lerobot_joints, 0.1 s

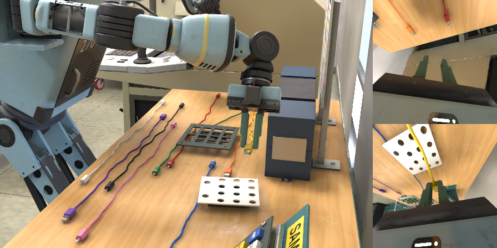R joints 115 32 -103 58 -110 92 -63, 643 -411 145, 0 -50 -87, 100 0 0, 15. L joints 138 70 -122 127 -118 89 -66, 447 414 177, 29 42 -86, -82 57 0, 32. Torso joints 428. Base. Camera 755 -1400 528, -23 92 -33, 97 25 0
{"right_j1.pos": 114.9, "right_j2.pos": 32.4, "right_j3.pos": -103.1, "right_j4.pos": 57.6, "right_j5.pos": -109.6, "right_j6.pos": 92.5, "right_j7.pos": -63.3, "right_grip.pos": 14, "left_j1.pos": 138.0, "left_j2.pos": 70.0, "left_j3.pos": -122.0, "left_j4.pos": 127.4, "left_j5.pos": -118.1, "left_j6.pos": 89.2, "left_j7.pos": -66.4, "left_grip.pos": 29, "t1.pos": 427.6, "forward.pos": 0.0, "left.pos": 0.0, "turn_left.pos": 0.0}

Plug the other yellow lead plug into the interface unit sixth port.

{"right_j1.pos": 115.2, "right_j2.pos": 32.1, "right_j3.pos": -102.9, "right_j4.pos": 55.8, "right_j5.pos": -109.5, "right_j6.pos": 92.4, "right_j7.pos": -64.9, "right_grip.pos": 0, "left_j1.pos": 138.0, "left_j2.pos": 70.0, "left_j3.pos": -122.0, "left_j4.pos": 127.4, "left_j5.pos": -118.1, "left_j6.pos": 89.2, "left_j7.pos": -66.4, "left_grip.pos": 29, "t1.pos": 427.6, "forward.pos": 0.2, "left.pos": 0.0, "turn_left.pos": 0.0}
